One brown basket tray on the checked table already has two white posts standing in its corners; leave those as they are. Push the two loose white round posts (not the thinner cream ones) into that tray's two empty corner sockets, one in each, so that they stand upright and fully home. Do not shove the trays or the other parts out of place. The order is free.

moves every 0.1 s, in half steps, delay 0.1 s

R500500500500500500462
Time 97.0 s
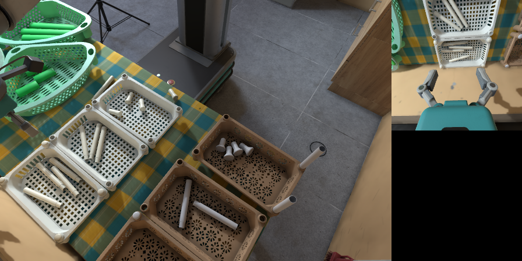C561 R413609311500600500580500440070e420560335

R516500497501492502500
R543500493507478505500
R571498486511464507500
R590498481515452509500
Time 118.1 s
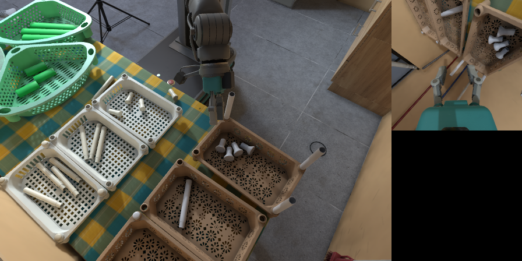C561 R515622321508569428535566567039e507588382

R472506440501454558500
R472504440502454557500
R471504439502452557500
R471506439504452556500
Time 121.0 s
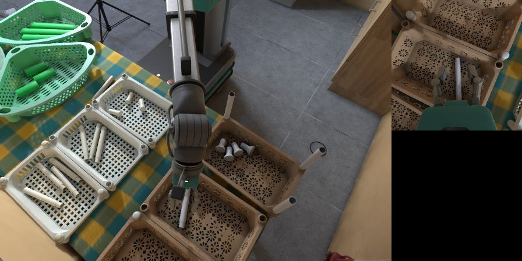C561 R496649277491577436401500515039e498611333

hold
hold
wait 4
R500504500
R500516500e501516502
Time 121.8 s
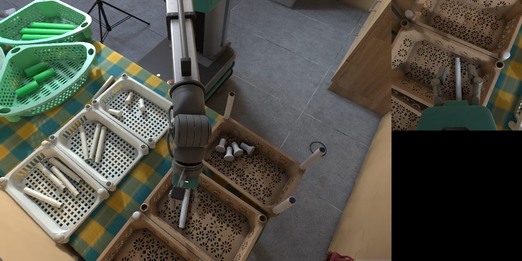C561 R495649277491577436401500515039e498612333

R500532500e500532500
R500546500e500540497
R500556500e501544494
R500556500e499544496
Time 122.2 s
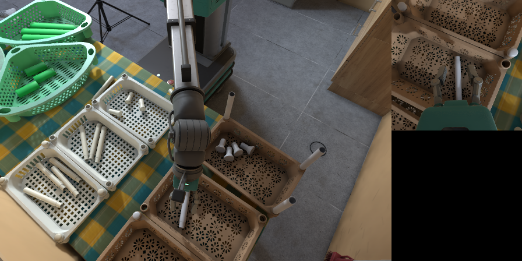C561 R495655277491577437401500515039e498618333

R501554502e500544497
R501546502e501544502
R500530500e502536506
hold
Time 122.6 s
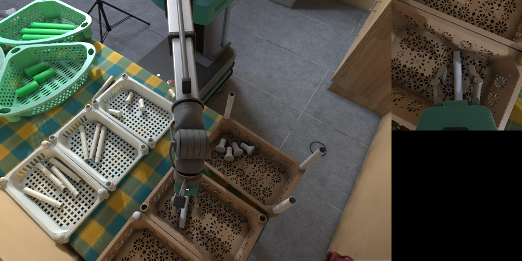C561 R496666278491577437401500515039e498628333

hold
hold
R500500500
hold
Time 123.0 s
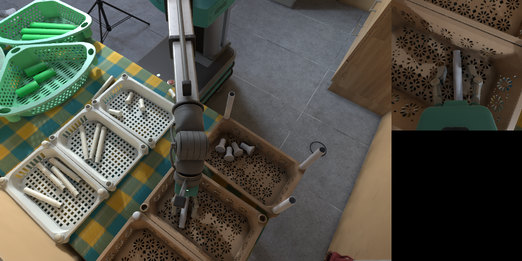C561 R496667277491577436401500515039e498630333

R500500500500500500461
hold
hold
hold
hold
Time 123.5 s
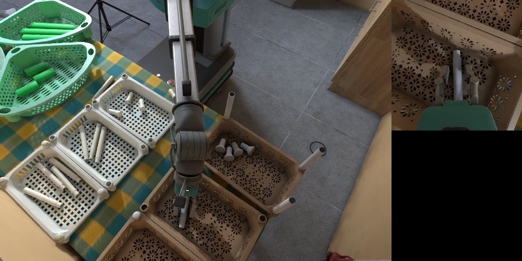C561 R496667277491577436401500515025e498630333

hold
hold
hold
hold
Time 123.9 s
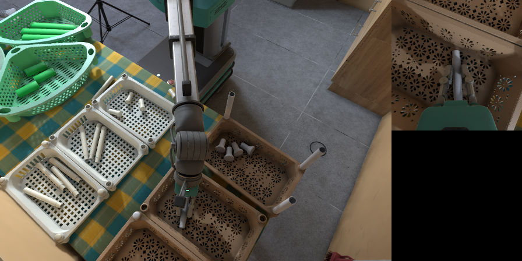C561 R496667277491577437401500515015e498630333

hold
R500498500
R500486500e501488502
R500470500e500470500
R498454501e500460503
R500446500e502456506
R500442500e502456506
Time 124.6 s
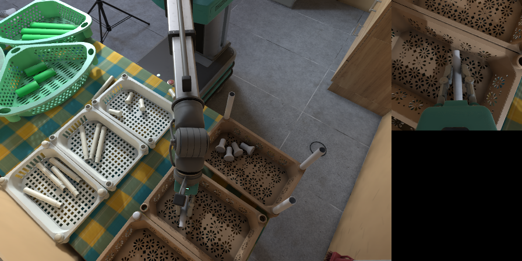C561 R495662277491576436401500515015e498624334

R500446500e501458504
R500450500e501458502
R500458500e500458497
R500472500e499470496
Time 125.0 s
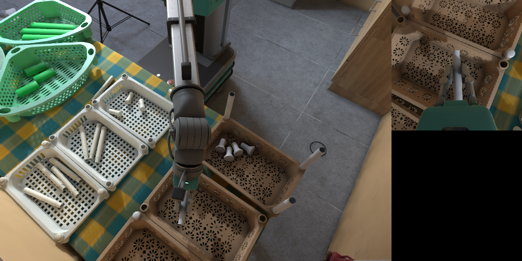C561 R495651277491576435401500515015e498614334

hold
hold
hold
hold
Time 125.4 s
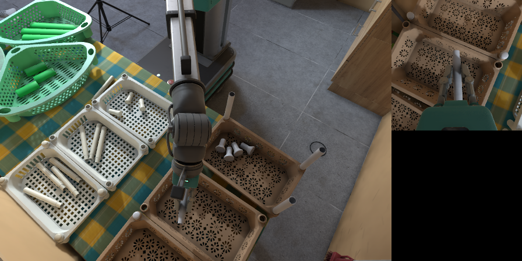C561 R495648277491577436401500515015e498610333

R503498510497514487500
R505496522493530472500
R507494531490542462500
R509494534490550452500
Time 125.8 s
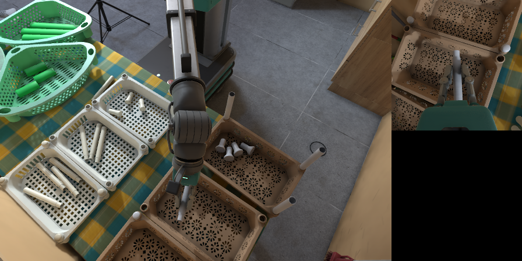C561 R496647280491576436404511526015e498610336

R509494537489552448500
R506494536489552448500
R508494535490552446500
R509494537490552443500
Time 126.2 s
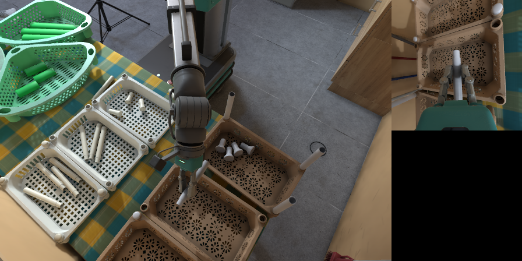C561 R498646287494573432432546556015e498610345

R507494538490552443500
R507494538492552445500
R509494537493552444500
R509494537492550442500
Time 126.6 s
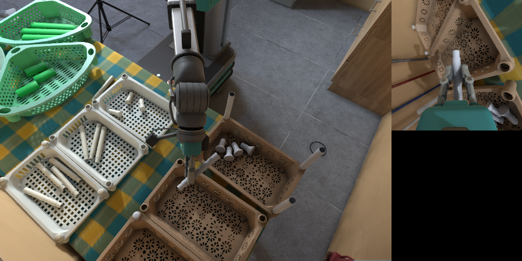C561 R499645296498571430483569570015e498610355

R509492537492550442500
R507492538495550443500
R507492538495548443500
R509492537495548443500
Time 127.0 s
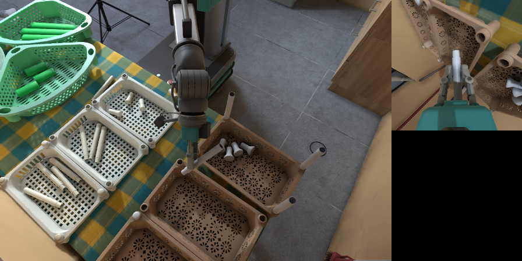C561 R501643304501568427541567562015e498610365

R509494537495548440500
R506492536497546438500
R507492538497546438500
R509492537498544443500
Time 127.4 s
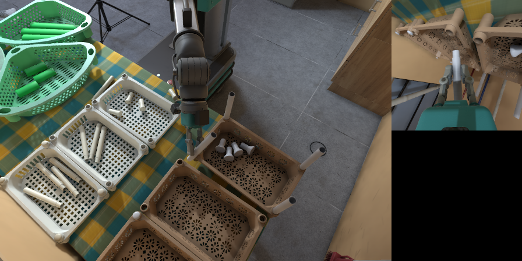C561 R503642312504565424584539537015e498610374

R507494531498534453500
R503496520500524464500
R502498509499514480500
hold
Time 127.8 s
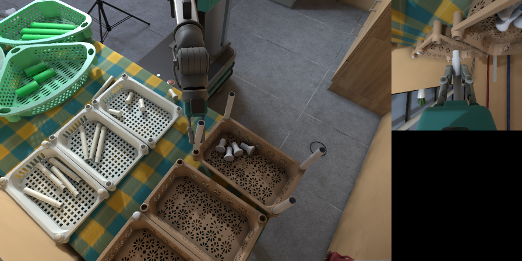C561 R504641319506562422599505512015e498610382

hold
hold
R498508501e500508500
R498520501e500520500
R500526500e500526500
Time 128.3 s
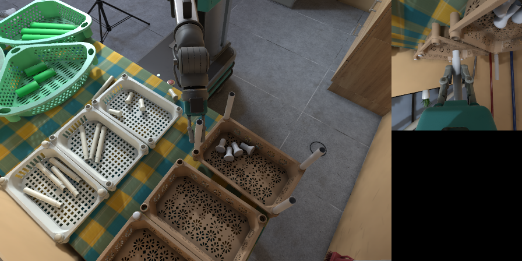C561 R504641319506562422599503510015e498611382

R500518500e502518499
hold
R500500500
hold
